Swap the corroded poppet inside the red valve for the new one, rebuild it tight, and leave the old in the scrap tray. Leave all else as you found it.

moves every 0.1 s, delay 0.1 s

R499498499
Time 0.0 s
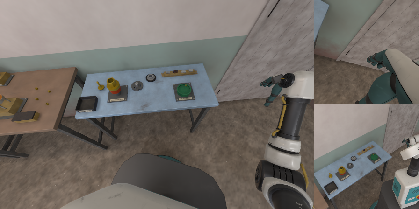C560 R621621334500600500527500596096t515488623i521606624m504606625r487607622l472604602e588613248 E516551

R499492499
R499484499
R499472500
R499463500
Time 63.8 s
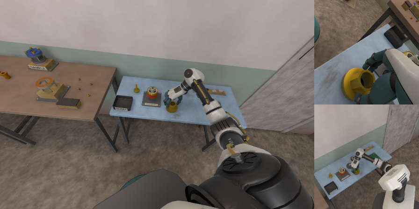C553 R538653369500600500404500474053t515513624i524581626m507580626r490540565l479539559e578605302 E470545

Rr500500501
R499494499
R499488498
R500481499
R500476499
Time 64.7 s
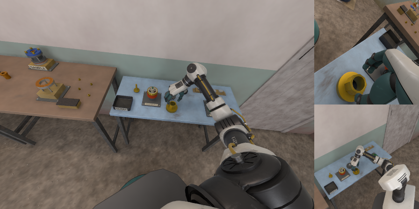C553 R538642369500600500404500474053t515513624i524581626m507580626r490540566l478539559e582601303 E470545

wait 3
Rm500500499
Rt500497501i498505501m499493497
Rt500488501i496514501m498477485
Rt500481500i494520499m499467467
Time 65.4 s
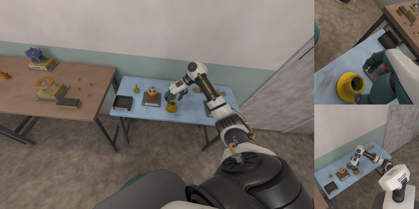C553 R538642369500600500404500474056t515508625i522587627m505570621r490540566l478539559e582601303 E470545

Rt501480498i494518497m501473460
Ri495511497m501487470
Rt500494498
Rm500499494
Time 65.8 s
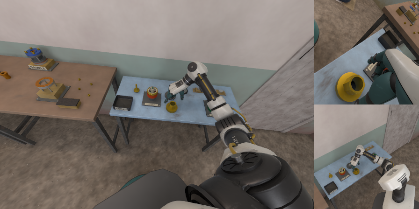C553 R538642369500600500404500474070t515489624i516605624m506543581r490540566l478539559e582601303 E470545

Rm500500495
R497497500t500512502i500493502
R491493503500502500500t500517502i500488502
R483487507500504500500t500515501i500488501
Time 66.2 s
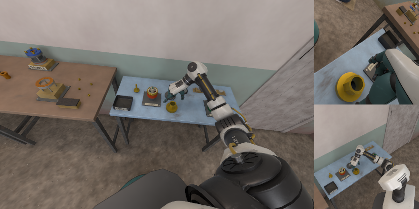C553 R537641369500600500404500474063t515494624i515601625m506543575r490540566l478539559e580602304 E470545

R473481513500506500500t500510500i500489500
R465476517500508500500t500511500i500489500
R460473520500509500500t500513500i500489500
R459473520501509500500t500512500i500489500
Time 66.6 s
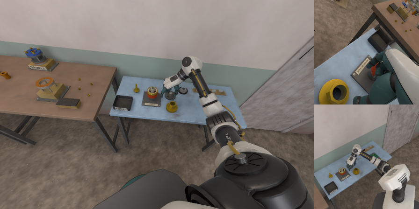C553 R525634376500600499401500483039t515511625i515585626m506543575r490540566l478539559e566603310 E470545

R460475520501509500500t500509500i500489500
R464480518500508500500t500501499i500496499
R470492514500507500500i500498500
R478505509501505500500t500502499i500496499
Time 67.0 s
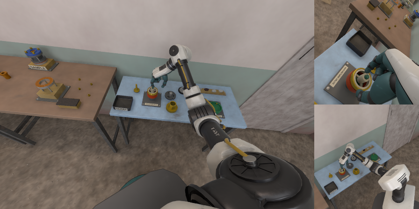C553 R509625384500600499400500495025t515520624i515575625m506543575r490540566l478539559e550601316 E470545

R488516505501503500500t501511498i501487498m500500498r500501498l501500498
R494520502t500500501i500499500m500501500r500501500l501500500
R499520500t500506499i500494499m500501499r500500499l501500500
R499516499t499497501i499504501m500500501r500500501l500500501
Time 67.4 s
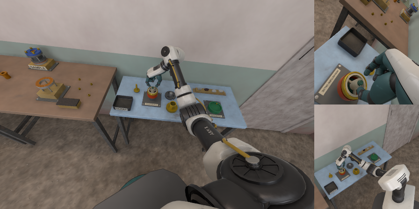C553 R505632386500600500400500499018t515524624i516569625m506543574r490541565l479539559e546603315 E470545

R500508498
Rt500497501m500500501r500500501
hold
hold
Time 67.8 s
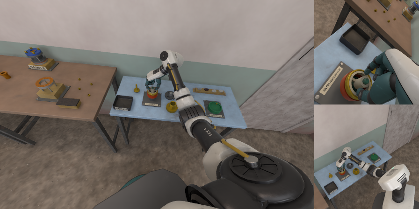C553 R505636386500600500400500499021t515522624i515572625m506543574r490540566l479539559e546604314 E470545

R501498499t500506500i500496500
hold
R501498499t500506500i500495500
Rt500505500i500495500
R500498499t500504500i500495500
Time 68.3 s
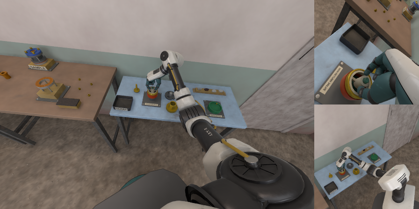C553 R505636386500600500400500499012t515528624i515567625m506543574r490540566l479539559e546603314 E470545

Rt500504500i500495500
Rt500503499i500496499
Rt501510497i502490497m500500497r500500498l500500498
Rt501516494i502484494r500500497l501500497
